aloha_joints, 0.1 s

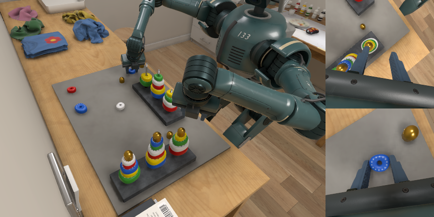R joints 104 40 -124 100 -95 85 152, 459 -288 25, -3 -41 -91, -100 5 0, 39. L joints 106 55 -86 81 -58 112 -94, 441 298 256, -26 -31 -91, -77 64 0, 43. Torso joints 318. Base. Camera 716 672 700, -31 -65 -69, -93 37 6
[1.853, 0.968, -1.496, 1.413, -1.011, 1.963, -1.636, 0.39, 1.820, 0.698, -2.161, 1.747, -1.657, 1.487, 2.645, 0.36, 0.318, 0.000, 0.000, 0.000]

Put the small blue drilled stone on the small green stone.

[1.853, 0.969, -1.495, 1.415, -1.011, 1.963, -1.635, 0.39, 1.836, 0.704, -2.155, 1.758, -1.650, 1.500, 2.634, 0.00, 0.318, 0.000, 0.000, 0.000]
